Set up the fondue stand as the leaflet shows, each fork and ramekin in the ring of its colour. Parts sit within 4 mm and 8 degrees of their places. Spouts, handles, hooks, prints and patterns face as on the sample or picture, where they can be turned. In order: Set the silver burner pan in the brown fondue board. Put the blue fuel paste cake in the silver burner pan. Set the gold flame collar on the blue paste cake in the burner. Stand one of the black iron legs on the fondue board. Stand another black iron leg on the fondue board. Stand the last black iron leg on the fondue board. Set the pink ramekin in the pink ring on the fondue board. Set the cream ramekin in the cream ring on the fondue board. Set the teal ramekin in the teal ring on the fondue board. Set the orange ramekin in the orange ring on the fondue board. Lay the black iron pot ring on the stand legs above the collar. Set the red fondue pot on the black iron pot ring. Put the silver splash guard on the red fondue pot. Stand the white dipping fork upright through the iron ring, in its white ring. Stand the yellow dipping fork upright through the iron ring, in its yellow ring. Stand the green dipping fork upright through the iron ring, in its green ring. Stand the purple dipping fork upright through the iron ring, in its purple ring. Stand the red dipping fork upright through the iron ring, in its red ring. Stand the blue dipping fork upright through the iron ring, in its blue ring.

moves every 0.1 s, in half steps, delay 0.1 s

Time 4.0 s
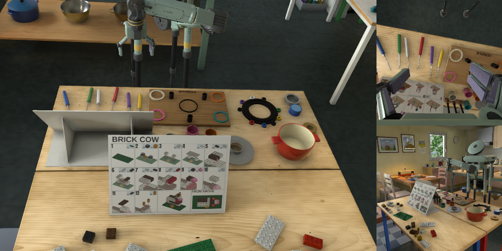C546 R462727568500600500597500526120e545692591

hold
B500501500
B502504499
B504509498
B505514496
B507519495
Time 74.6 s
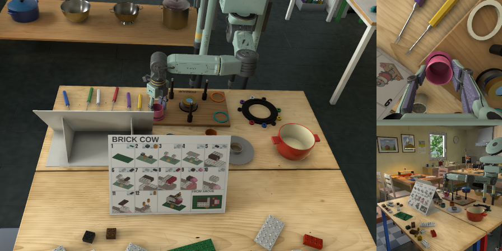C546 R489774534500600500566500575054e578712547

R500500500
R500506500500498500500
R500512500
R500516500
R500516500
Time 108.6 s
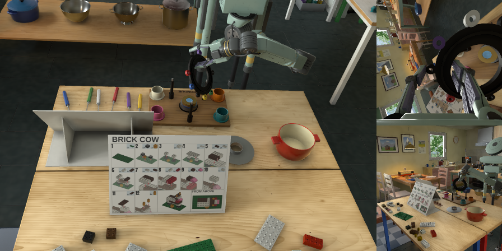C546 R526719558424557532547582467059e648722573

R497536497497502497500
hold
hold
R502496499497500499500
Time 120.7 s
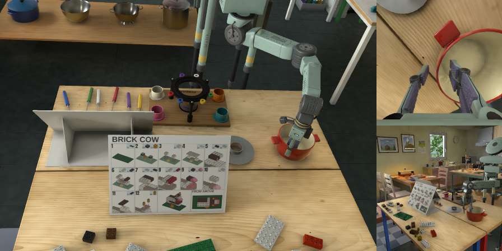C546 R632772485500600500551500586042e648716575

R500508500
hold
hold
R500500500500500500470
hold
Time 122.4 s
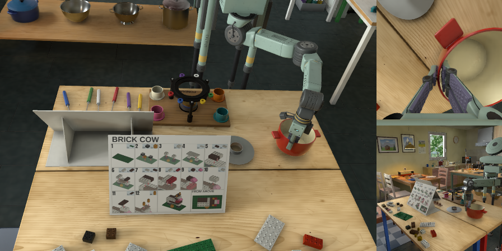C546 R630765487499600498551502586009e648713576

R438438528504502498500
R431452533
R426462535502502499500
R426468535
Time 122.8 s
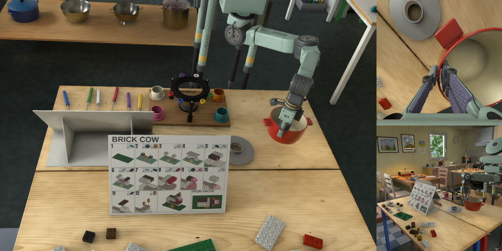C546 R617754492499600499552502585009e648707577

R422470537504504498500
R422470537
R424472536
R422470537
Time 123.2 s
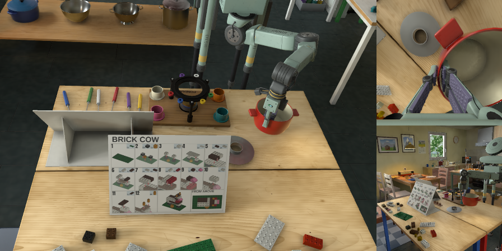C546 R601749500499600499553502585009e647703578

R421470535504502498500
R423470534
R423470534504504498500
R422472537
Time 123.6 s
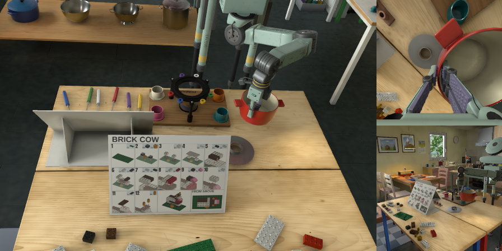C546 R583743508499600499554501584009e642698575

R422472537
R424470536502502499500e468472485
R426470535e465472484
R424470536e460472482
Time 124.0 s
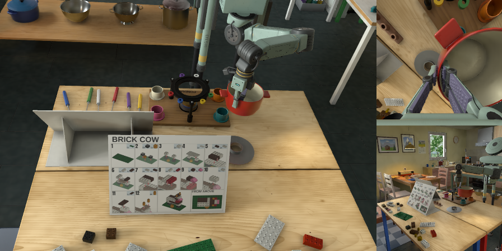C546 R567738515499600498555502583009e637693572

R422472537504502498500e457474479
R422470537
R424470536504504498500
R426472535e450498469
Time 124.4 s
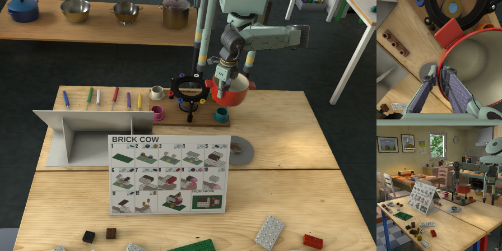C546 R551732523499600499556502583009e628688569

R421472535e446506464
R425472534e444498469
R424472536502502499500e441484479
R422472537e437478483
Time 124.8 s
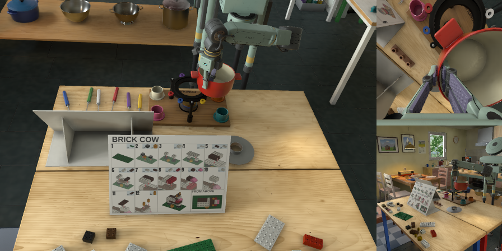C546 R537728529499600499557501582009e620688564

R424480536501502497500
R422488537e433502474
R430508534504504498500e439524467
R442532527
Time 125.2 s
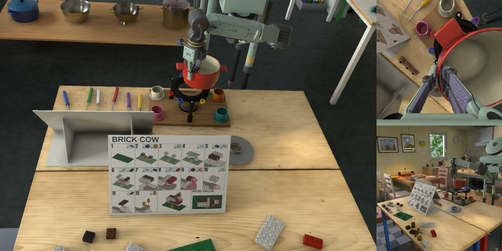C546 R521725537499600498557502582009e608686560

R464546517
R482544510
R495530504
R500514500
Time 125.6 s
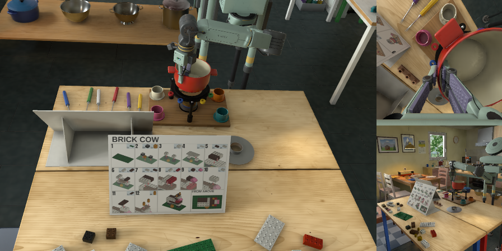C546 R514735539499600499558502581009e602691556

hold
hold
hold
R501502502507500495500
R500508500508502494500
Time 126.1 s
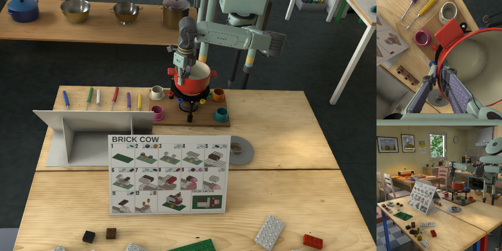C546 R514736539499600499559501581009e602692555

R500512500
R502514499
R503514501503498497500
R501512502
